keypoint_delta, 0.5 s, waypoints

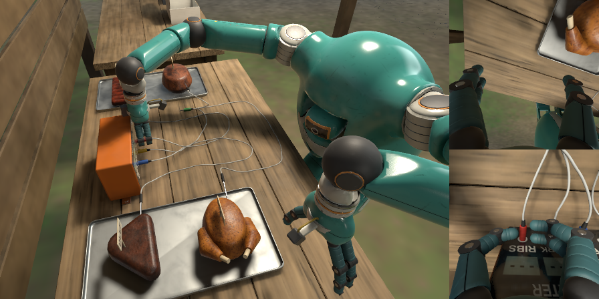R -263 591 670, -5 100 -1, 35 0 -94, 17, tips 0 -17 129, 12 16 130, -12 17 131. L 161 502 252, 0 100 0, -51 0 86, 126, tips 0 75 145, 12 -74 147, -12 -74 147. Base. Camera 641, -1 69 72, 100 1 0

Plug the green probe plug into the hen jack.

R532473556499500507503500493t500496500i500504500m500503500 L500500500 B500500500
